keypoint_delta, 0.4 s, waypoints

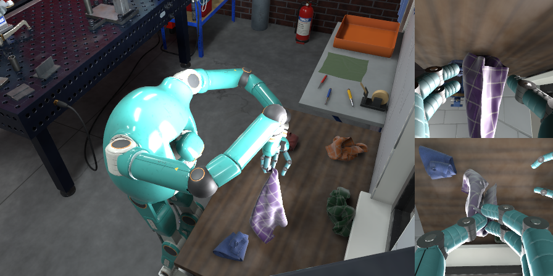R 175 957 826, 1 100 0, 42 0 91, 0, tips 0 -5 142, 12 5 144, -12 8 145. L 232 1166 980, -19 64 -75, 97 -1 -25, 57, tips 0 37 145, 12 -37 147, -12 -37 147. Base. Camera 2078, -3 70 71, 100 4 0

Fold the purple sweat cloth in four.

R499500500500500496504500504t500515491i500489495m500486493 L478504490494491502538490479t500489498i500510499m500510499 B500500500
